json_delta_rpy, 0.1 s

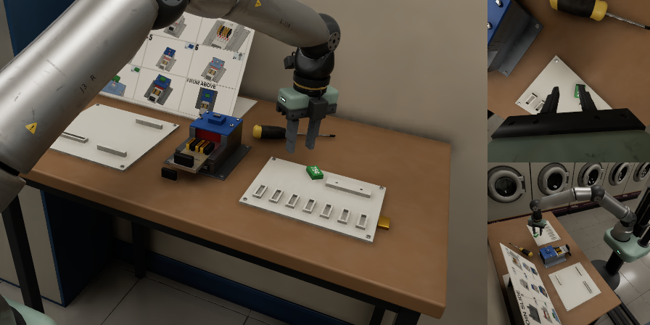R 659 -233 68, 0 1 -100, 75 -66 -1, 37. Camera -150 -404 513, 80 29 -52, 38 -92 7

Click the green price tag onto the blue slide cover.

{"arm": {"position": {"x": -0.4, "y": -11.3, "z": -9.2}, "rotation": {"roll": 0.1, "pitch": 0.1, "yaw": -3.3}}}
